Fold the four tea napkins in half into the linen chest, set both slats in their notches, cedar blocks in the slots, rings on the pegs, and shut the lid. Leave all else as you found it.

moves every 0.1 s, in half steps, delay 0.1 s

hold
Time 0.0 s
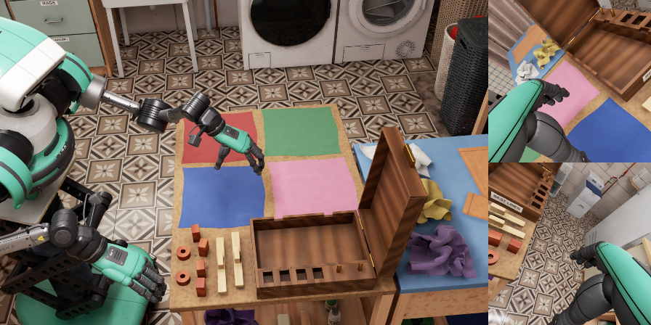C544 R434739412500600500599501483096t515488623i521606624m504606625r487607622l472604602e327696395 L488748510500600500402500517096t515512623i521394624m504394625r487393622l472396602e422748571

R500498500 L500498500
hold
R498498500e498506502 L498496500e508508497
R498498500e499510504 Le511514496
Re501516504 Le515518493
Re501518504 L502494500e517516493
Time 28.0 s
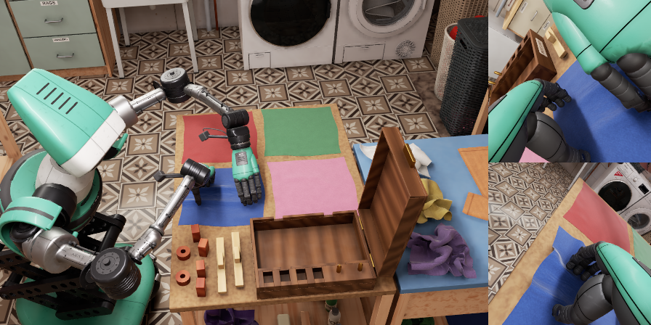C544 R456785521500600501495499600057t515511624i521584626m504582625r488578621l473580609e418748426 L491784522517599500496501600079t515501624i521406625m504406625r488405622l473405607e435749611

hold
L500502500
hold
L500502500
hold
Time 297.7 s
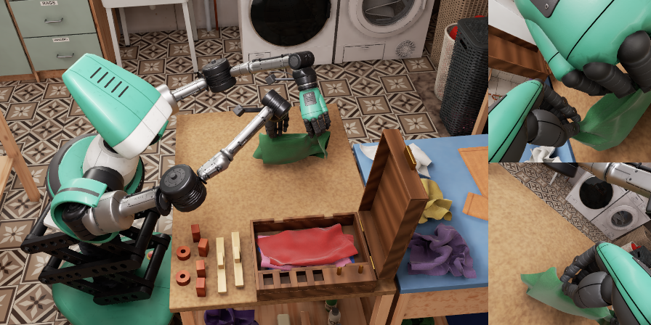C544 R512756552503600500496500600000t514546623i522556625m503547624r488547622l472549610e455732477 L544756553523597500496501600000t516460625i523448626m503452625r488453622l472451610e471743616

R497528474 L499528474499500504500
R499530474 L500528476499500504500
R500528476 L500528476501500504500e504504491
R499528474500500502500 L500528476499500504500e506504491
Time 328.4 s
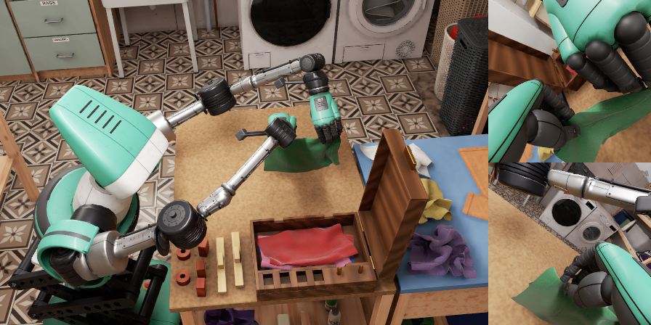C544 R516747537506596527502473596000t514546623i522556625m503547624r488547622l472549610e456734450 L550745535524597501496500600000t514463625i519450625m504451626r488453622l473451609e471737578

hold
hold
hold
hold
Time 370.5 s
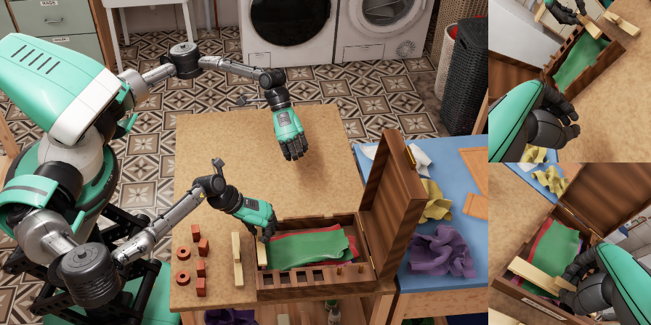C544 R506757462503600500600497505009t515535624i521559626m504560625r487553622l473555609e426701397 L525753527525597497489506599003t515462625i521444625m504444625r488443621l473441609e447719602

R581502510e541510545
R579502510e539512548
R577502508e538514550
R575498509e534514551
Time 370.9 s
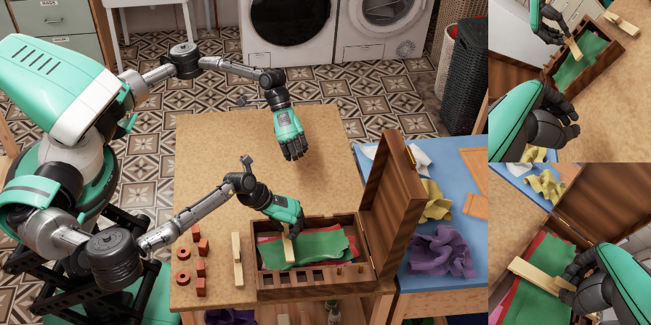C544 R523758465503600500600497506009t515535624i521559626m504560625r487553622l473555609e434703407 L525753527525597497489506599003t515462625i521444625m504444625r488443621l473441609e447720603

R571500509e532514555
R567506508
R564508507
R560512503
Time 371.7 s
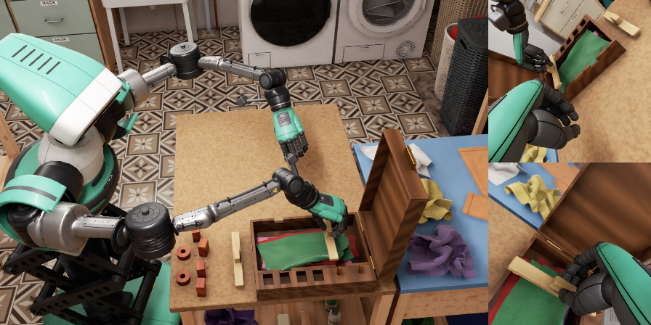C544 R549761467503600500600497506009t515535624i521559626m504560625r487553622l473555609e445713431 L525753527525597497489506599003t515462625i521444625m504444625r488443621l473441609e447719602

hold
hold
hold
R502502500
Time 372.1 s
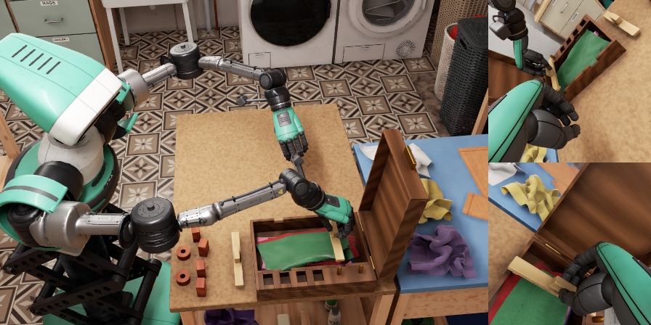C544 R550762467504600500600496505009t515535624i521559626m504560625r487553622l473555609e446714433 L525753527525597497489506599003t515462625i521444625m504444625r488443621l473441609e447719602

R504506501t503515495m500493497
R502510502
R502510500
R500512498
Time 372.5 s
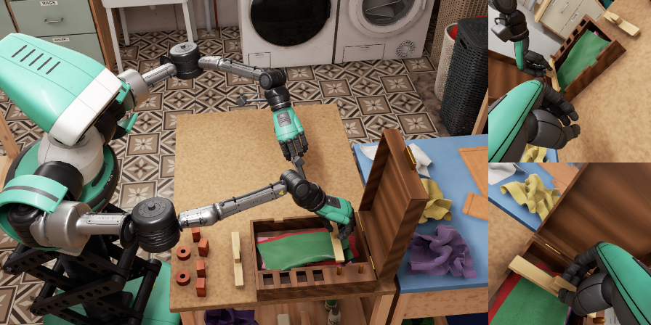C544 R551763467504600500600496505009t516535624i521559626m504559625r487553622l473555609e446714434 L525753527525597497489506599003t515462625i521444625m504444625r488443621l473441609e447719602

R500512500
R500510500
R500506500
R500504500
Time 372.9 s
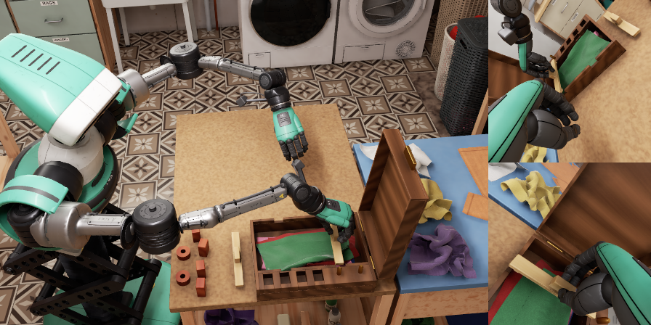C544 R551766467504600500600496505009t516535624i521559626m504559625r487553622l473555609e446716434 L525753527525597497489506599003t515462625i521444625m504444625r488443621l473441609e447719602

hold
R498498500
hold
Rt501515495
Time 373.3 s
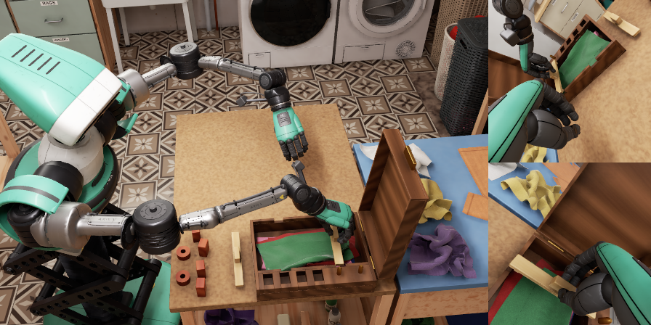C544 R551766467504600500600496505009t516535624i521559626m504559625r487553622l473555609e446716434 L525753527525597497489506599003t515462625i521444625m504444625r488443621l473441609e447719602

hold
R500500500500498500500
R500500500500494500500
R500500500500494500500
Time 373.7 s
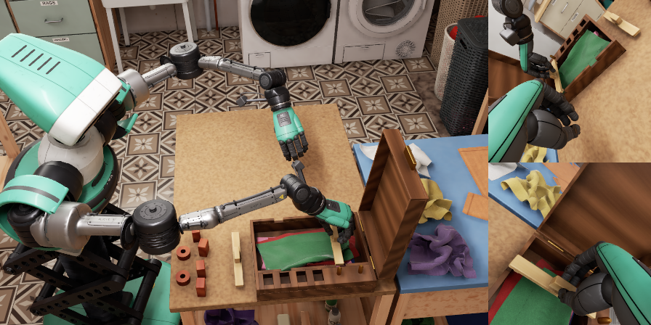C544 R551766467504600500600496506009t516535624i521559626m504559625r487553622l473555609e446716434 L525753527525597497489506599003t515462625i521444625m504444625r488443621l473441609e447719602

R500500500500494500500
hold
hold
hold
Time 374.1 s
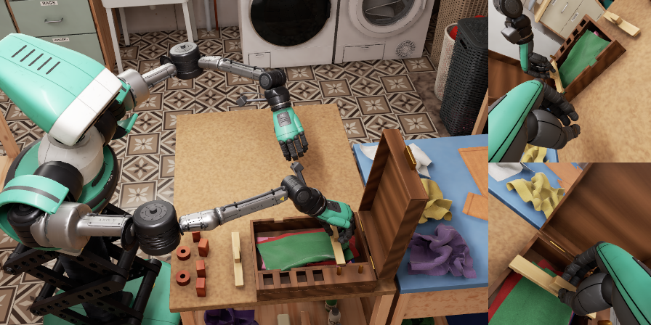C544 R551767467504600500599496510009t516535624i521559626m504559625r487553622l473555609e446717434 L525753527525597497489506599003t515462625i521444625m504444625r488443621l473441609e447719602

R498500498500502500500
R498502498
R500504500
R500506500
R498506500
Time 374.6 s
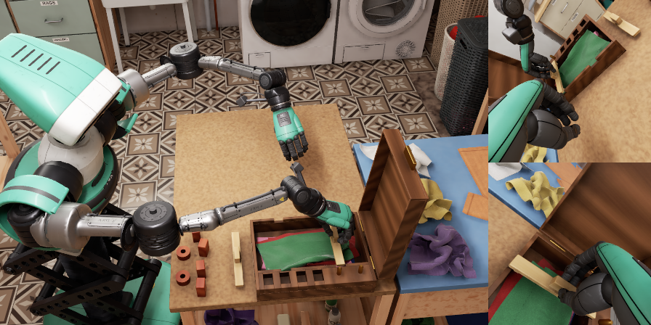C544 R551767467504600500600496509009t516535624i521559626m504559625r487553622l473555609e446717433 L525753527525597497489506599003t515462625i521444625m504444625r488443621l473441609e447719602

R498506500
hold
R500500500
Rt500515495
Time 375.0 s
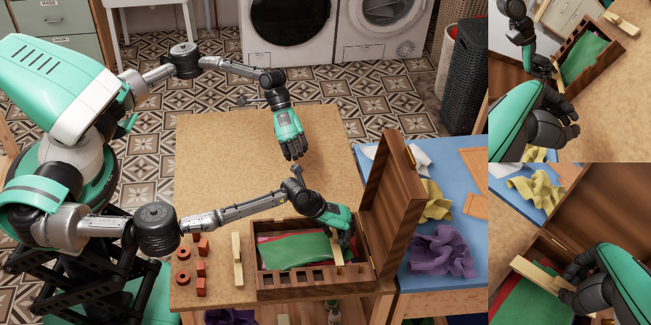C544 R551769467504600500600496509009t516535624i521559626m504559625r487553622l473555609e446717433 L525753527525597497489506599003t515462625i521444625m504444625r488443621l473441609e447719602

hold
hold
R500500500
R500504500
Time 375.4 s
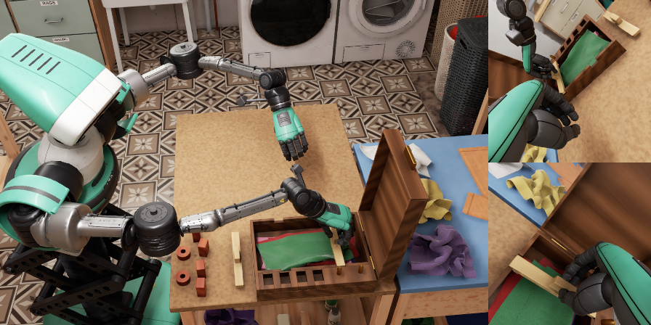C544 R551769467504600500600496509009t515535624i521559626m504559625r487553622l473555609e446717433 L525753527525597497489506599003t515462625i521444625m504444625r488443621l473441609e447719602

R498506500
R498504500
hold
hold
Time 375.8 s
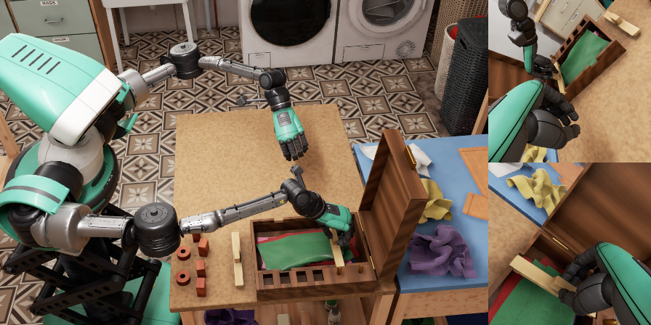C544 R551770467504600500600496509009t515535624i521559626m504559625r487553622l473555609e446718433 L525753527525597497489506599003t515462625i521444625m504444625r488443621l473441609e447719602

R500502500
hold
hold
Rt500511497i499492498m500495498
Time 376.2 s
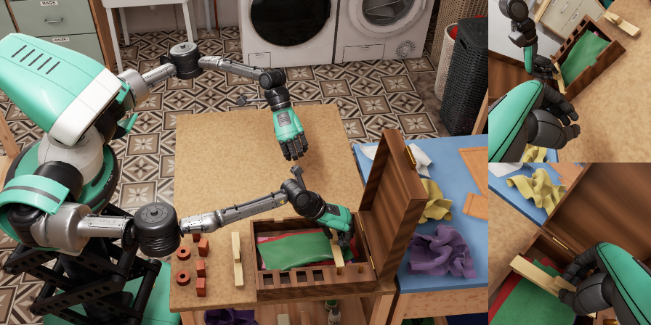C544 R551770467504600500600496509011t515534624i521560626m504560625r487553622l473555609e446718433 L525753527525597497489506599003t515462625i521444625m504444625r488443621l473441609e447719602

Rt500504499i500497499m500498499
Rt500499500i500501500m500501500r500501500l500501500
Rt500499500i500501500r500502500l500502500
Rt500498500i500502500m500502500r500503500l500503500
Rt500498500i500502500m500503500r500503500l500503500
Rt500495500i500506500m500506500r500507500l500507500
Rt500494500i500507500m500506500r500511500l500511500
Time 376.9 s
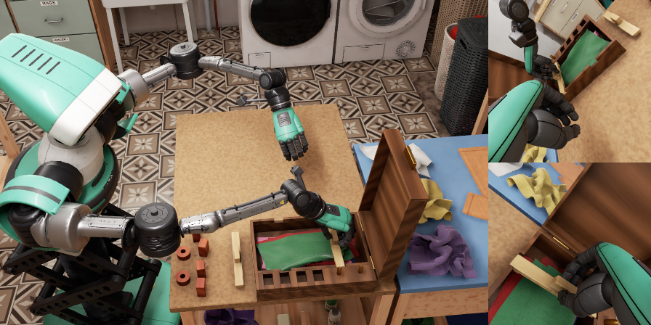C544 R551770467504600500600496509018t515531624i521563626m504563625r487558622l473560609e446718433 L525753527525597497489506599003t515462625i521444625m504444625r488443621l473441609e447719602

Rr500511500l499511500
Rl500507500
hold
hold
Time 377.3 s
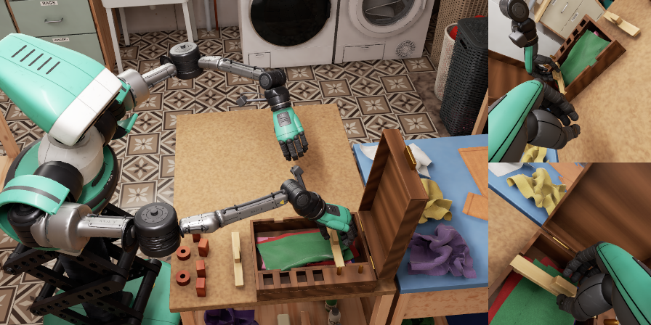C544 R551770467504600500600496509027t515526624i521568626m504568625r487569622l473570609e446718433 L525753527525597497489506599003t515462625i521444625m504444625r488443621l473441609e447719602

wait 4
R500496500
hold
hold
hold
R498482500
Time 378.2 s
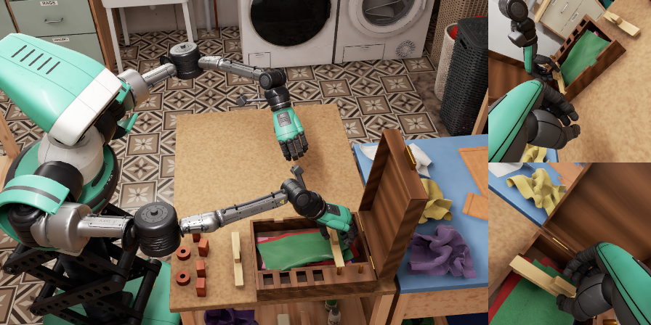C544 R551770467504600500600496509027t515526624i521568626m504568625r487569622l473570609e446718434 L525753527525597497489506599003t515462625i521444625m504444625r488443621l473441609e447719602

R496464499
R483458497e493468473
R467464498500502498500
R450468495
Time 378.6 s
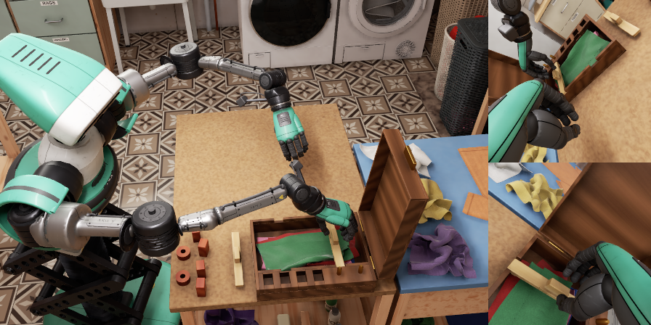C544 R549763467504600500600496509027t515526624i521568626m504568625r487569622l473570609e445712428 L525753527525597496489506599003t515462625i521444625m504444625r488443621l473441609e447719602

R438472493502500498500
R428480493
R423490492e463470432
R419498492
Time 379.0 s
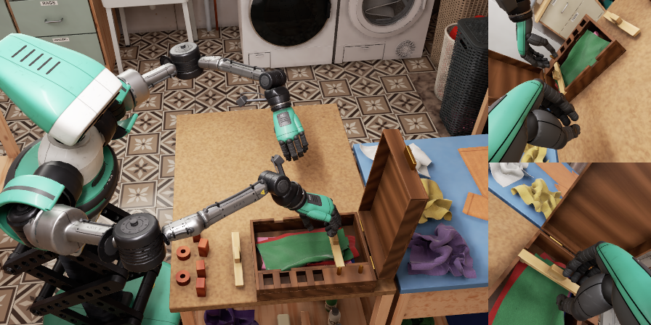C544 R536758466507600500599493508027t515526624i521568626m504568625r487569622l473570609e438706412 L525753527525597496489506599003t515462625i521444625m504444625r488443621l473441609e447719602

R417500493500500500500
R415502491
R413500489e458486449
R413500489e457484453
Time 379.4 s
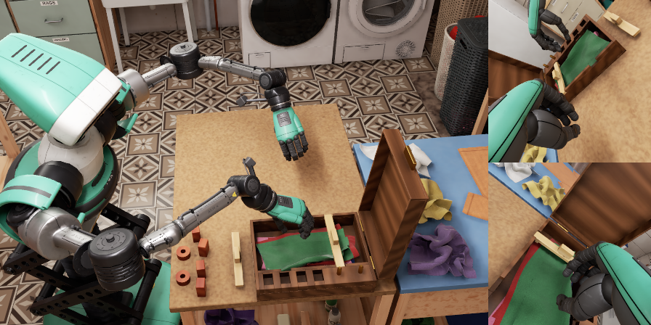C544 R521758464508600500599492508027t515526624i521568626m504568625r487569622l473570609e431703402 L525753527525597496489506599003t515462625i521444625m504444625r488443621l473441609e447719602

R415500491500500500500
R419506492
R425510491
R431520492
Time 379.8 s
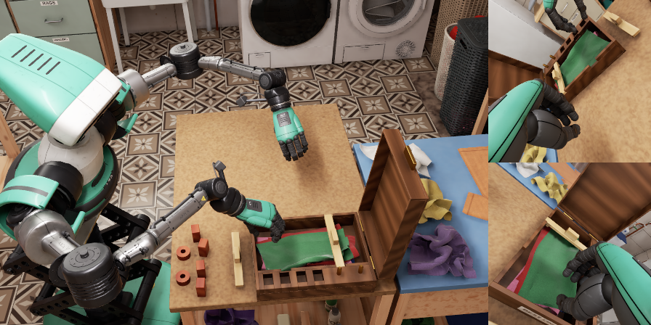C544 R501759462508600500599492508027t515526624i521568626m504568625r487569622l473570609e420702391 L525753527525597496489506599003t515462625i521444625m504444625r488443621l473441609e447719602

R438528493e473510474
R444532494e476508478
R452532494e481508485
R469536498
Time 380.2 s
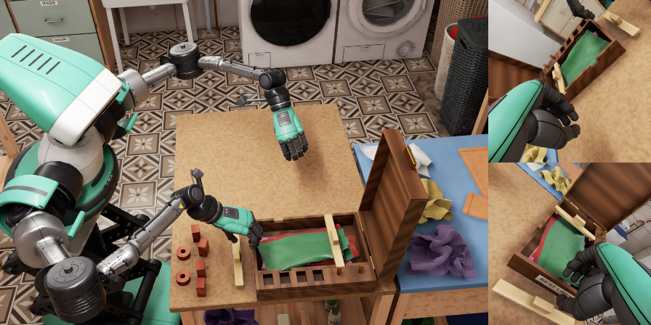C544 R488765461508600500599492508027t515526624i521568626m504568625r487569622l473570609e414704386 L525753527525597496489506599003t515462625i521444625m504444625r488443621l473441609e447719602

R487538498
R498526500
R500510500
hold
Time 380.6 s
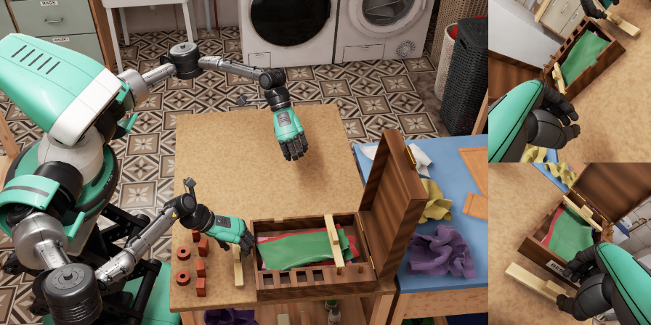C544 R485771460507600500599493508027t515526624i521568626m504568625r487569622l473570609e415706385 L525753527525597497489506599003t515462625i521444625m504444625r488443621l473441609e447719602

hold
R500504500
R500510500
R500518500
R500520500
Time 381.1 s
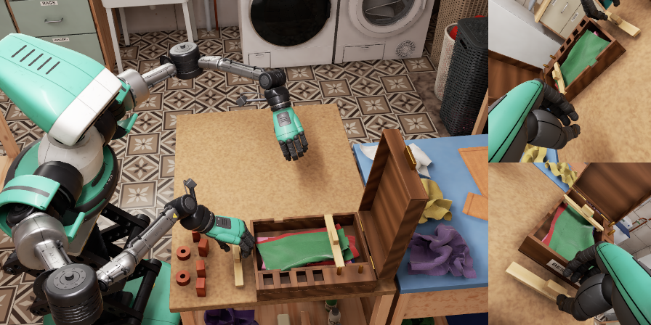C544 R485772460507600500599493508027t515526624i521568626m504568625r487569622l473570609e415707385 L525753527525597497489506599003t515462625i521444625m504444625r488443621l473441609e447719602

R500520498
R500520498
R500518500
R498514502
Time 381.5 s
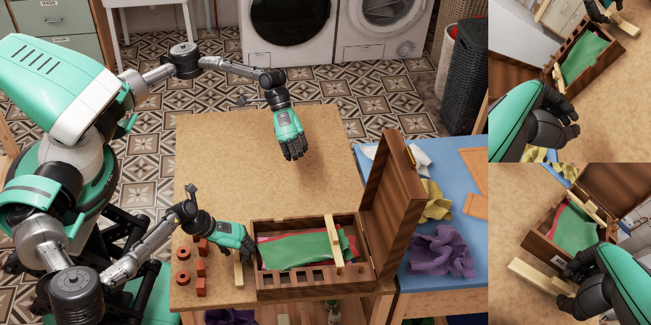C544 R485777460507600500599493508027t515526624i521568626m504568625r487569622l473570609e416709385 L525753527525597497489506599003t515462625i521444625m504444625r488443621l473441609e447719602

R498508500
hold
R500500500
Rm500501500
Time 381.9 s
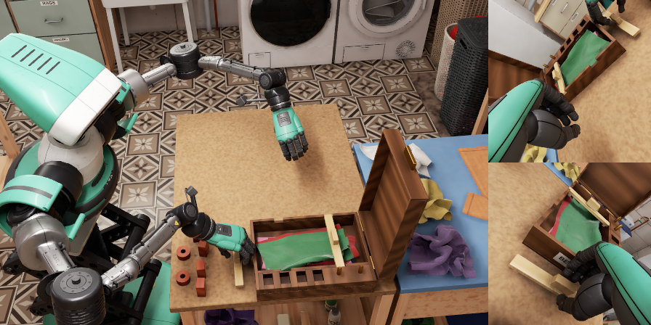C544 R485779460507600500599493508027t515526624i521568626m504567625r487569622l473570609e416710385 L525753527525597497489506599003t515462625i521444625m504444625r488443621l473441609e447719602

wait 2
Rt500505500i500493499m500496500r500495500l500495500
hold
Rt500505500i500494500m500495500r500495500l500495500
Rt500504500i500496500m500495500r500495500l500495500
Rt500504500i500496500m500495500r500495500l500495500
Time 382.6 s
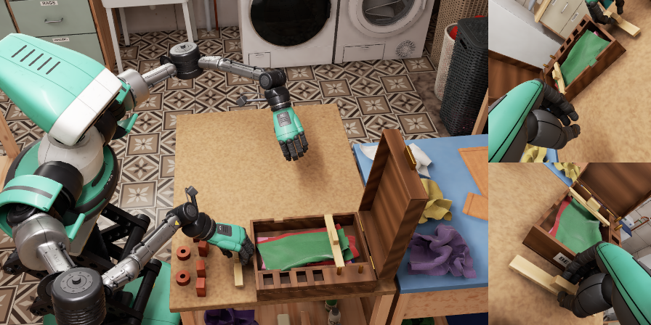C544 R485779460507600500599493508016t515531624i521561625m504562625r487563622l472565609e416710386 L525753527525597497489506599003t515462625i521444625m504444625r488443621l473441609e447719602

Rt500504500i500495500m500495500r500494500l500495500
Rt500499500i499500500m500495500r500494500l500495500
Rt501506498i499497499m500499499l500495500
Rt501513496i500495498m500499499l500497500
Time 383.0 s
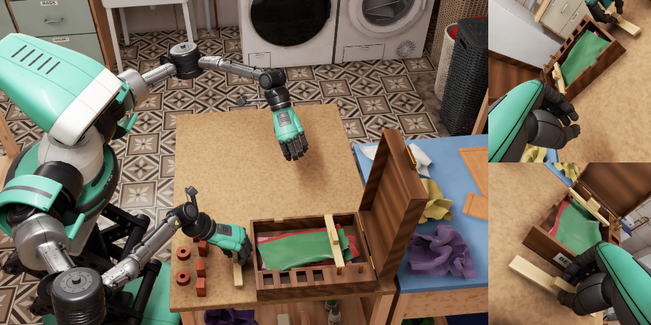C544 R485778460507600500599493508012t515531625i521559626m504558626r487556622l472558609e416710386 L525753527525597497489506599003t515462625i521444625m504444625r488443621l473441609e447719602

Rt502519494i500492497m500498498
Rt501516495i500491497m500496498
Rt501515495i499489496m500494497r500499500l500499500
hold
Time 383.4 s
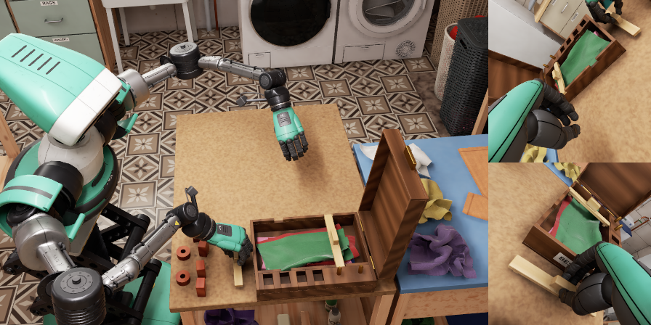C544 R485779460507600500599493508009t515535624i521559626m504560625r487554622l472556609e416710386 L525753527525597497489506599003t515462625i521444625m504444625r488443621l473441609e447719602

Rr500499500
Rt502515495
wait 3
R500484500
R500468500e494480499
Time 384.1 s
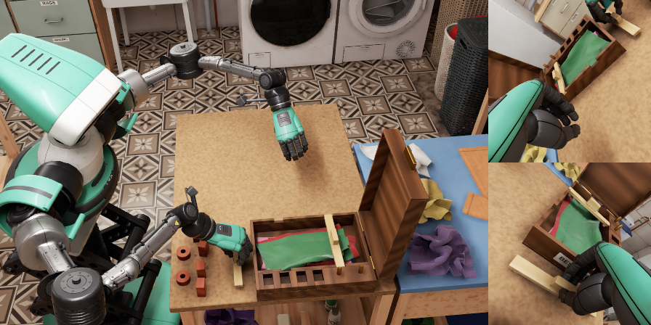C544 R485778460507600500599493508009t515535624i521559625m503559625r487553622l472555609e416710385 L525753527525597497489506599003t515462625i521444625m504444625r488443621l473441609e447719602

R502454502
R504448501
R509442503
R513442504
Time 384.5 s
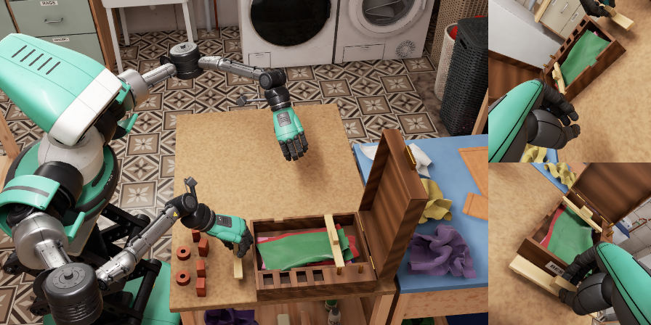C544 R486767460508600500599492508009t515535624i521559625m503559625r487553622l472555609e414705386 L525753527525597497489506599003t515462625i521444625m504444625r488443621l473441609e447719602

R532456506
R555474510500502500500e527480528
R565486512
R567488512
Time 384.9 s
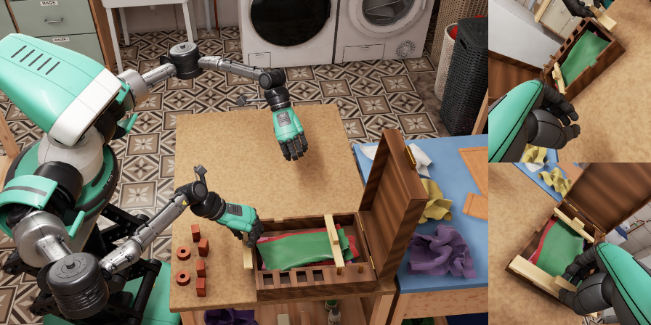C544 R494761462507600500599493507009t515535624i521559625m503559625r487553622l472555609e417702389 L525753527525597497489506599003t515462625i521444625m504444625r488443621l473441609e447719603

R565494509
R560502507
R556504508
R552506507
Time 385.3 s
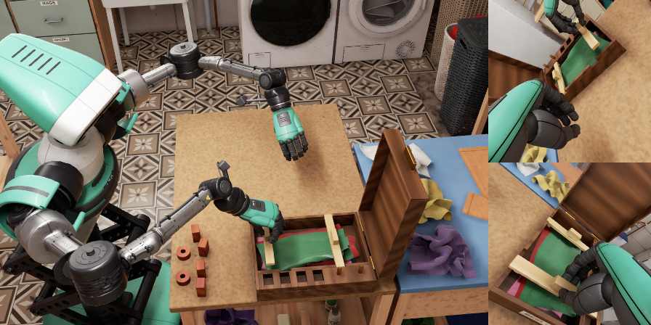C544 R508760464507600500600493507009t515535624i521559625m503559625r487553622l472555609e425702395 L525753527525597497489506599003t515462625i521444625m504444625r488443621l473441609e447719603

R542512505e520504523
R529518503
R514512501
hold
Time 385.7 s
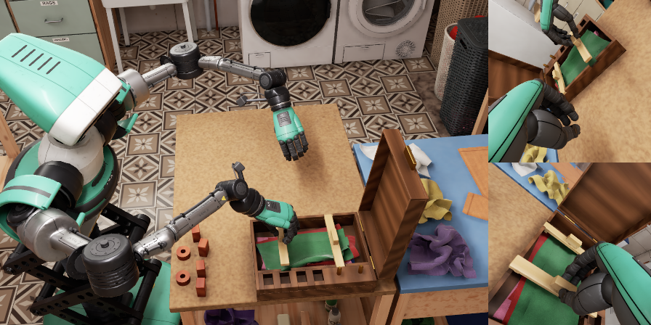C544 R516764465507600500599493507009t515535624i521559625m503559625r487553622l472555609e430704401 L525753527525597497489506599003t515462625i521444625m504444625r488443621l473441609e447719603

hold
hold
R498502498
R498506498
R500510498
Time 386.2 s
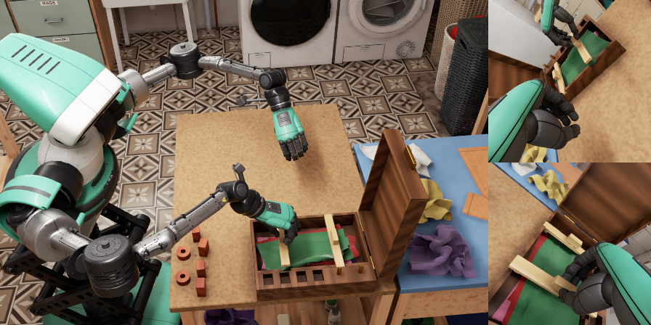C544 R516764465508600500599492507009t515535624i521559625m503559625r487553622l472555609e430704401 L525753527525597497489506599003t515462625i521444625m504444625r488443621l473441609e447719602

R500510500
R500510500
R498508500
hold
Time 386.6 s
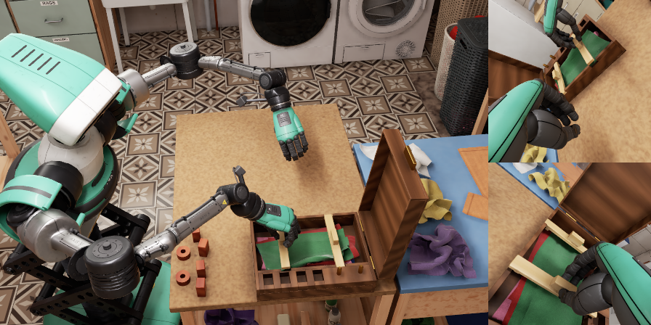C544 R516766465507600500599493507009t515535624i521559625m503559625r487553622l472555609e430705401 L525753527525597497489506599003t515462625i521444625m504444625r488443621l473441609e447719602

R500500500
R500500500
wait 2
R500500500
R500502500t501515495m501494498
R498504502
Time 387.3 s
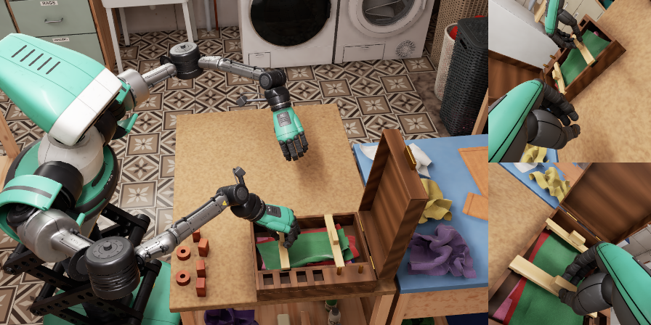C544 R516767465507600500599493507009t515535624i521559625m504559625r487553622l472555609e430706401 L525753527525597497489506599003t515462625i521444625m504444625r488443621l473441609e447719602

R498506500
R500508500
R500508500
R500506500
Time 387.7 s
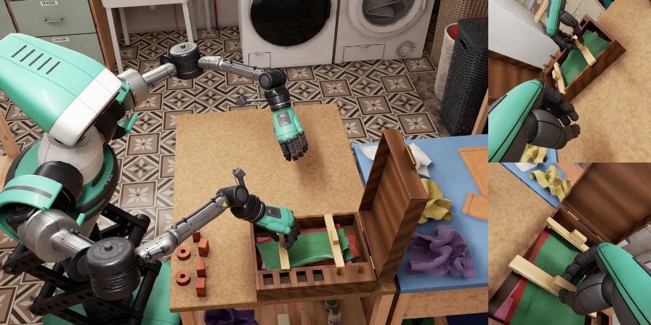C544 R516769465507600500599493507009t515535624i521559625m504559625r487553622l472555609e431706401 L525753527525597497489506599003t515462625i521444625m504444625r488443621l473441609e447719602

R498504500
hold
hold
hold
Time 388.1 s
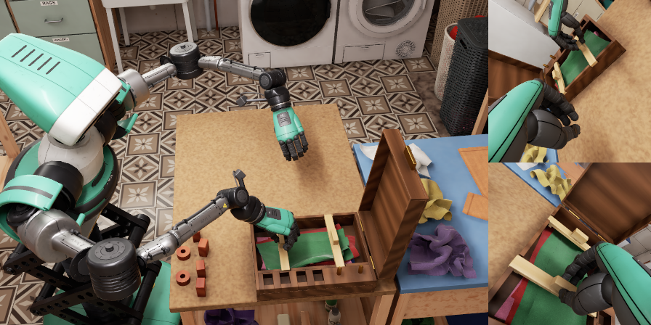C544 R516769465507600500599493507009t515535624i521559625m504559625r487553622l472555609e431707401 L525753527525597497489506599003t515462625i521444625m504444625r488443621l473441609e447719602

R500500500
R500502500
R500504500
R500504500
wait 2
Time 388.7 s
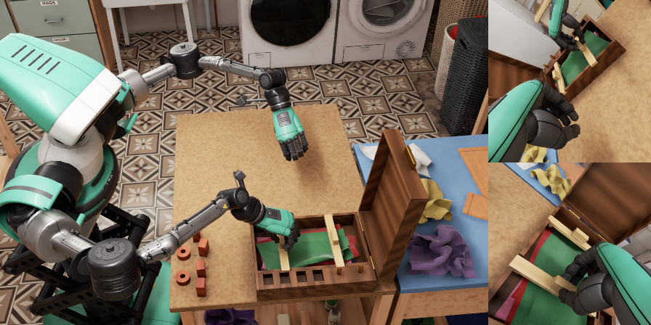C544 R516770465508600500599492507009t515535624i521559625m504559625r487553622l472555609e431707401 L525753527525597497489506599003t515462625i521444625m504444625r488443621l473441609e447719602

Rt500507498i500494498m500497499
Rt501500500i500499500m500499500
Rt500499500i500501500m500501500r500501500l500501500
Rt500499500i500502500m500502500r500502500l500502500
Rt500498500i500502500m500502500r500503500l500503500
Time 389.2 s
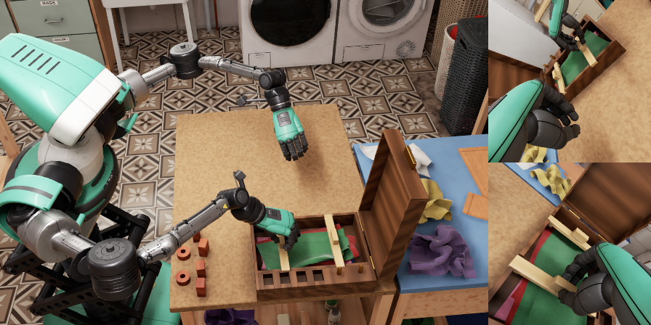C544 R516770465508600500599492507012t515533624i521560626m504560626r487554622l472555609e431707401 L525753527525597497489506599003t515462625i521444625m504444625r488443621l473441609e447719602

Rt500497500i500503500m500503500r500504500l500504500
Rt500493500i500507500m500507500r500511500l500507500
Ri500506500r500511500l500511500
Rr500509500
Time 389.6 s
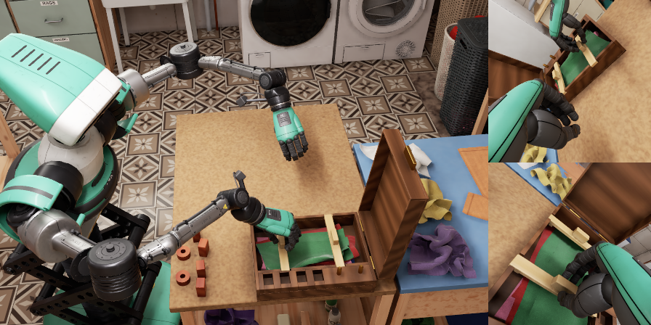C544 R516770465507600500599493507023t515528624i521566626m504566626r487562622l472562609e431707401 L525753527525597497489506599003t515462625i521444625m504444625r488443621l473441609e447719602

Rl500506500
hold
hold
hold
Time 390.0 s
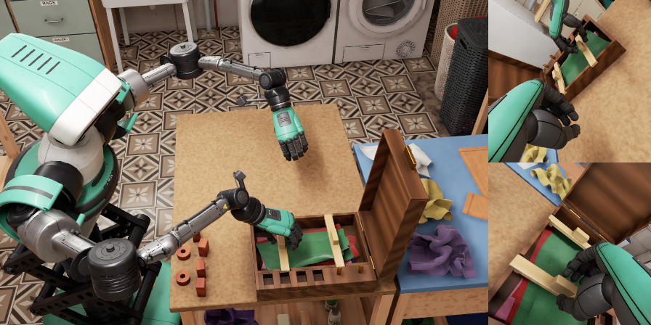C544 R516770465507600500599493507027t515526624i521568626m504568626r487568622l472570609e431707401 L525753527525597497489506599003t515462625i521444625m504444625r488443621l473441609e447719602

R500498500
R500496500
hold
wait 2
R498480500t500495500i500505499m500504499r500505500l500505500
